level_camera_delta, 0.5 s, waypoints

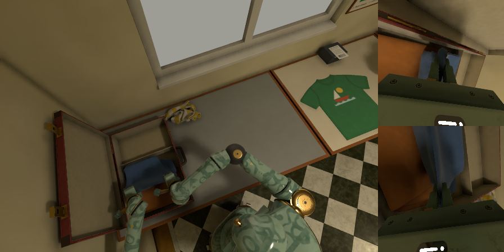R -194 987 141, -47 79 40, -29 -56 77, 8. L -382 982 79, -50 77 39, -28 -57 77, 10. Base. Camera 1110, -7 91 41, 100 7 0

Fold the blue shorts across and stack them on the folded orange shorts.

R505508491497500499498 L502508491497499499496 B500500500
